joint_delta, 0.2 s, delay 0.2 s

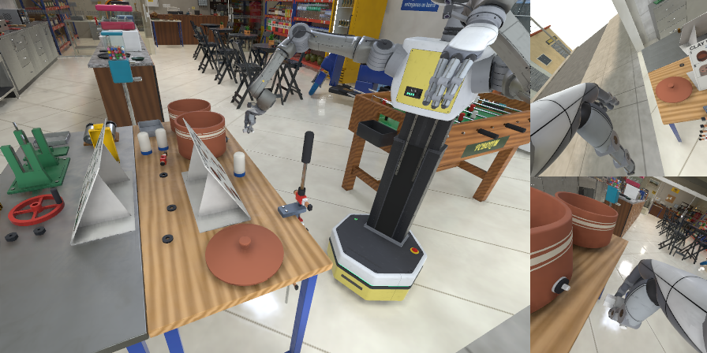R joints 64 91 -110 81 -117 54 -37, 436 -740 889, 23 -8 -97, -37 -93 -1, 9, tips 15 31 134, 17 64 135, 7 49 67, -11 47 60. L joints 74 42 -30 111 57 -116 61, 657 150 1321, 0 0 -100, -100 0 0, 104, tips 9 10 133, 25 -112 135, 7 -113 135, -11 -113 131. Torso joints 809. Base. Camera 1379 285 1481, -62 -57 -54, -70 72 4

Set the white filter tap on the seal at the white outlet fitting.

R466424512378543466460491t505535485i507467483m500500500r500500500 L500500501502501499501500 B500500500
